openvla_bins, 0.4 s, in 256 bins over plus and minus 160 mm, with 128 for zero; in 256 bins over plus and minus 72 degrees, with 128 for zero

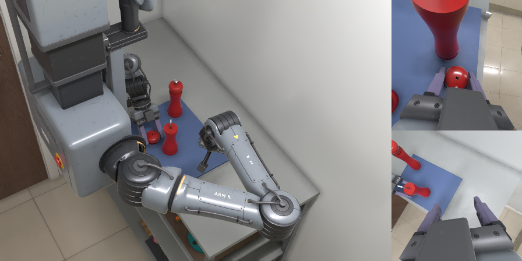R 71 53 1671, 9 17 98, 95 27 -14, 80. L -159 26 1938, 26 90 35, -84 39 -38, 52. Base. Camera 1566, 6 -62 -78

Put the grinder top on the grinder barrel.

128 128 128 128 128 128 218 134 101 98 127 134 135 102 128 128 128
